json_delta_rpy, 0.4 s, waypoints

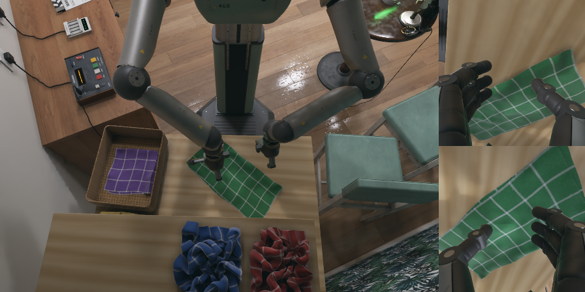R 497 -91 834, 4 1 -100, -96 -28 -4, 55, tips 0 -38 145, 23 36 147, 0 36 146, -23 36 146. L 443 118 834, 4 1 -100, 96 27 4, 56, tips 0 38 145, 23 -36 147, 0 -36 146, -23 -37 146. Base. Camera 873 -38 2008, -38 -3 -93, -2 100 -3

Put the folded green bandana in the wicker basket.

{"right": {"position": {"x": 51.3, "y": 13.2, "z": -6.2}, "rotation": {"roll": -0.5, "pitch": 1.6, "yaw": 25.1}, "thumb": {"thumb_x": 0.0, "thumb_y": -0.2, "thumb_z": 0.0}, "index": {"index_x": 0.0, "index_y": 1.0, "index_z": -0.1}, "middle": {"middle_x": 0.0, "middle_y": 0.1, "middle_z": -0.1}, "ring": {"ring_x": 0.0, "ring_y": -0.3, "ring_z": 0.0}}, "left": {"position": {"x": 1.0, "y": -61.0, "z": -6.0}, "rotation": {"roll": -0.5, "pitch": 1.2, "yaw": 25.3}, "thumb": {"thumb_x": 0.0, "thumb_y": -0.4, "thumb_z": -0.2}, "index": {"index_x": 0.0, "index_y": -0.2, "index_z": 0.4}, "middle": {"middle_x": 0.0, "middle_y": -0.2, "middle_z": -0.2}, "ring": {"ring_x": 0.0, "ring_y": 0.3, "ring_z": 0.0}}}
